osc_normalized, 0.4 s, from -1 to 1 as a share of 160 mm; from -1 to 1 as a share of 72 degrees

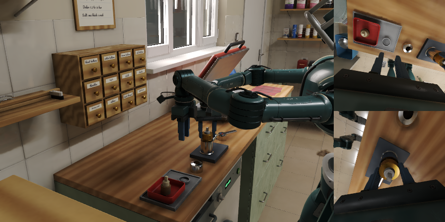R 512 6 107, 0 0 -100, 84 54 0, 47. L 530 242 194, 0 -1 -100, -6 -100 1, 30. Base. Camera 177 1167 608, 39 -87 -31, -91 -41 -2

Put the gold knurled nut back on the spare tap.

[-0.001, 0.000, -0.002, -0.003, 0.004, -0.540, 0.31, 0.000, 0.000, 0.000, 0.000, 0.000, 0.000, 0.46, 0.000, 0.000, 0.000]
